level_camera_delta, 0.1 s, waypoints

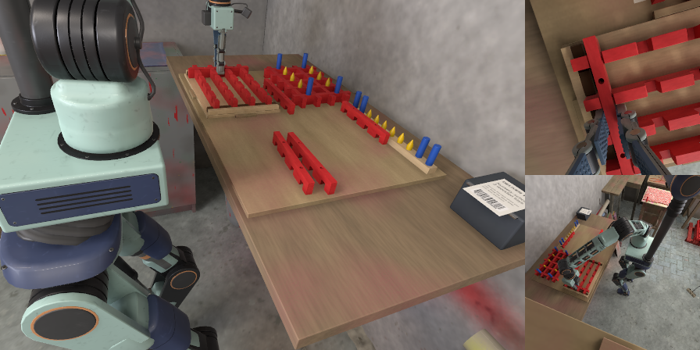R -106 357 1056, 1 100 1, 37 0 -93, 13. Base. Camera 1273, 6 59 80, 100 -10 0

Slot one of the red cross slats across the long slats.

R500499500499500500510 B500500500
